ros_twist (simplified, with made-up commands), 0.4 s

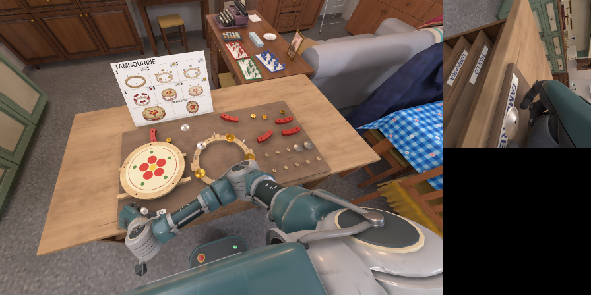R 327 237 17, 54 -18 -82, 33 94 1, 32, tips 15 15 107, 16 78 108, 6 45 65, -10 41 58, -21 41 53. Base. Camera 119 -19 680, 52 -14 -84, -27 -96 0

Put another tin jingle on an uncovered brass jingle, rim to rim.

twist: {linear: {x: -0.002, y: 0.001, z: 0.031}, angular: {x: 0.01, y: 0.03, z: 0.03}}
gripper: {position: 0.031}
thumb: {thumb_x: 0.003, thumb_y: 0.002, thumb_z: -0.001}
index: {index_x: 0.000, index_y: 0.000, index_z: 0.000}
middle: {middle_x: 0.000, middle_y: -0.001, middle_z: 0.019}
ring: {ring_x: 0.000, ring_y: 0.000, ring_z: 0.015}
little: {little_x: 0.000, little_y: -0.002, little_z: 0.013}
cmd_vel: {linear: {x: 0.000, y: 0.000}, angular: {z: 0.000}}
